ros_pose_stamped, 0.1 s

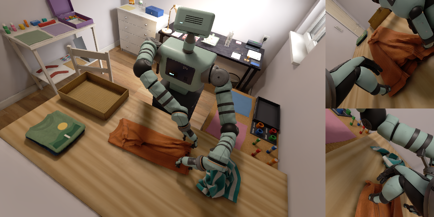R 392 246 48, 0 0 -100, 17 98 0, 40, tips 13 13 105, 18 66 105, 3 66 105. L 527 282 43, 0 0 -100, -23 97 0, 40, tips 13 -13 105, 18 -66 105, 3 -66 105. Base. Camera 873 245 794, -62 -24 -75, -49 86 12
right_pose: {position: {x: 0.3919, y: 0.2456, z: 0.0477}, orientation: {x: -0.087, y: -0.996, z: 0.000, w: 0.002}}
right_gripper: {position: 0.0402}
right_thumb: {thumb_x: 0.0126, thumb_y: 0.0130, thumb_z: 0.1045}
right_index: {index_x: 0.0177, index_y: 0.0657, index_z: 0.1054}
right_middle: {middle_x: 0.0034, middle_y: 0.0658, middle_z: 0.1052}
left_pose: {position: {x: 0.5268, y: 0.2815, z: 0.0435}, orientation: {x: -0.117, y: 0.993, z: -0.001, w: 0.001}}
left_gripper: {position: 0.0403}
left_thumb: {thumb_x: 0.0126, thumb_y: -0.0130, thumb_z: 0.1047}
left_index: {index_x: 0.0176, index_y: -0.0659, index_z: 0.1052}
left_middle: {middle_x: 0.0033, middle_y: -0.0660, middle_z: 0.1053}
base: {forward: 0.0000, left: 0.0000, turn_left: 0.000}

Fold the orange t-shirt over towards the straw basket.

right_pose: {position: {x: 0.3918, y: 0.2471, z: 0.0467}, orientation: {x: -0.086, y: -0.996, z: -0.002, w: 0.002}}
right_gripper: {position: 0.0409}
right_thumb: {thumb_x: 0.0126, thumb_y: 0.0121, thumb_z: 0.1053}
right_index: {index_x: 0.0178, index_y: 0.0652, index_z: 0.1054}
left_pose: {position: {x: 0.5270, y: 0.2816, z: 0.0432}, orientation: {x: -0.117, y: 0.993, z: -0.001, w: 0.001}}
left_gripper: {position: 0.0407}
left_thumb: {thumb_x: 0.0127, thumb_y: -0.0131, thumb_z: 0.1047}
left_index: {index_x: 0.0176, index_y: -0.0654, index_z: 0.1053}
left_middle: {middle_x: 0.0033, middle_y: -0.0661, middle_z: 0.1053}
base: {forward: -0.0001, left: 0.0000, turn_left: 0.000}
